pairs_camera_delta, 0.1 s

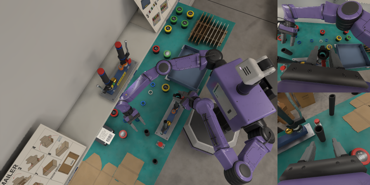R 6 221 1485, 54 74 39, -76 63 -15, 56. L 227 20 1310, -51 -24 83, 66 -73 19, 38. Base. Camera 1556, -10 -34 -94

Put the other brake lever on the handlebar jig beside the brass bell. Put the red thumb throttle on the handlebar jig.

R: position x=-21 y=-42 z=+37 rotation rx=-0.6 ry=+3.0 rz=+5.9 | L: position x=+0 y=+0 z=+0 grip=-10 | base forward=+0 left=+0 turn_left=+0.0
